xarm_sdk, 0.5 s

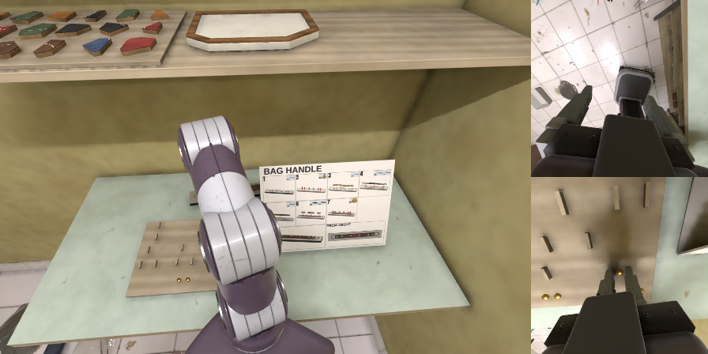R 228 -340 28, 0 0 -100, -81 -59 0, 22. L 381 218 182, 0 0 -100, 0 -100 0, 94. Base. Head -64 47. Camera -23 -72 785, 30 -62 -73, -90 -44 0
right.set_servo_cartesian([227.5, -339.7, 28.5, -180.0, 0.0, -53.6])
right.set_gripper_position(196)
left.set_servo_cartesian([380.9, 218.3, 182.1, -180.0, 0.1, 0.0])
left.set_gripper_position(850)
base.move(0.0, 0.0, 0.0)
head.move(-63.8, 46.7)

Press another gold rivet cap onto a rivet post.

right.set_servo_cartesian([227.9, -340.2, 22.6, -179.9, 0.0, -53.6])
left.set_servo_cartesian([380.8, 218.3, 182.1, -180.0, 0.1, 0.0])
base.move(0.1, -0.1, 0.0)
